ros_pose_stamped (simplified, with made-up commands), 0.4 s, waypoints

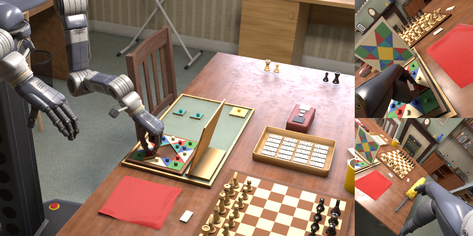R 324 -449 362, 0 0 -100, 100 0 0, 96, tips 15 -12 123, 21 106 124, 4 106 125, -13 107 122, -28 104 102. L 450 -42 53, 0 0 -100, -99 13 0, 1, tips 15 -35 124, 16 -58 125, 7 -44 65, -10 -41 59, -22 -41 53. Base. Camera 873 -1413 1024, -20 84 -51, 97 25 2
right_pose: {position: {x: 0.3244, y: -0.4488, z: 0.3619}, orientation: {x: -0.707, y: -0.707, z: 0.000, w: 0.001}}
right_gripper: {position: 0.0960}
right_thumb: {thumb_x: 0.0149, thumb_y: -0.0120, thumb_z: 0.1231}
right_index: {index_x: 0.0211, index_y: 0.1056, index_z: 0.1242}
right_middle: {middle_x: 0.0039, middle_y: 0.1063, middle_z: 0.1253}
right_ring: {ring_x: -0.0125, ring_y: 0.1067, ring_z: 0.1216}
right_little: {little_x: -0.0281, little_y: 0.1044, little_z: 0.1022}
left_pose: {position: {x: 0.4497, y: -0.0418, z: 0.0535}, orientation: {x: 0.658, y: -0.753, z: 0.002, w: 0.001}}
left_gripper: {position: 0.0011}
left_thumb: {thumb_x: 0.0153, thumb_y: -0.0348, thumb_z: 0.1243}
left_index: {index_x: 0.0161, index_y: -0.0579, index_z: 0.1254}
left_middle: {middle_x: 0.0067, middle_y: -0.0440, middle_z: 0.0652}
left_ring: {ring_x: -0.0102, ring_y: -0.0415, ring_z: 0.0587}
left_little: {little_x: -0.0216, little_y: -0.0409, little_z: 0.0530}
base: {forward: 0.0000, left: 0.0000, turn_left: 0.000}

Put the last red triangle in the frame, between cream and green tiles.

right_pose: {position: {x: 0.3243, y: -0.4488, z: 0.3619}, orientation: {x: -0.707, y: -0.707, z: 0.000, w: 0.002}}
left_pose: {position: {x: 0.4495, y: -0.0417, z: 0.0451}, orientation: {x: 0.660, y: -0.752, z: 0.001, w: 0.001}}
left_gripper: {position: 0.0005}
left_thumb: {thumb_x: 0.0160, thumb_y: -0.0410, thumb_z: 0.1228}
left_index: {index_x: 0.0169, index_y: -0.0521, index_z: 0.1241}
left_middle: {middle_x: 0.0066, middle_y: -0.0439, middle_z: 0.0650}
left_ring: {ring_x: -0.0100, ring_y: -0.0413, ring_z: 0.0589}
left_little: {little_x: -0.0210, little_y: -0.0401, little_z: 0.0534}
base: {forward: -0.0001, left: 0.0002, turn_left: 0.000}
